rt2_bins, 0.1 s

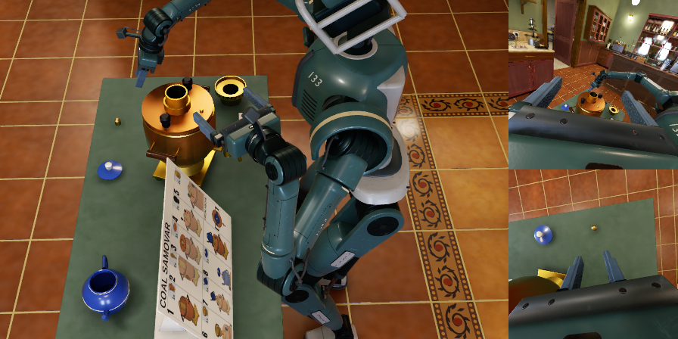R 598 -264 192, 36 3 -93, 11 -99 1, 38. L 325 235 557, 57 -82 -7, -82 -57 3, 110. Base. Camera 272 1168 1462, -1 -65 -76, -100 1 0

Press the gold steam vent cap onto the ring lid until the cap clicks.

0 137 127 112 129 120 132 168 128 128 128 128 128 128 0 128 128 128
